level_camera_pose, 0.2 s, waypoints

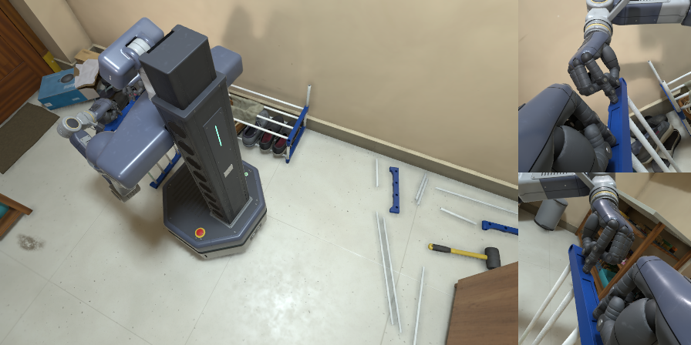R -617 1001 937, -28 89 -35, -70 -44 -57, 0, tips 21 43 81, 18 45 123, 6 44 74, -10 40 67, -22 38 60. L -662 1001 856, 22 89 39, -27 44 -85, 0, tips 21 -44 81, 18 -45 124, 7 -43 74, -10 -40 66, -23 -39 60. Base. Camera 1586, -5 88 48, 100 5 0
R346750484472589465430456443000t500500500i500500500m500500500r500500500l500500500 L334750464522589539473544415000t500500500i500500500m500500500r500500500l500500500 B500500500

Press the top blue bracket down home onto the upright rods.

R346753484t501501500i499506502 L335753463522589539472544415000t501499501i499495502r500500501l500500501
